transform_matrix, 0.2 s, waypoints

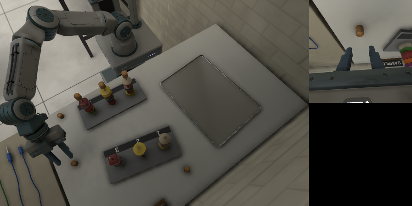R 581 -472 82, 60 1 -80, -2 100 0, 36. Base. Camera 804 -213 712, -35 20 -92, 51 86 -1
matrix: -0.801 -0.018 0.599 0.581 -0.016 1.000 0.008 -0.472 -0.599 -0.003 -0.801 0.082; gripper: 0.036
base: 0.000 0.000 0.000

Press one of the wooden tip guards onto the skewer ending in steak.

matrix: -0.801 -0.011 0.599 0.592 -0.011 1.000 0.003 -0.471 -0.599 -0.004 -0.801 0.059
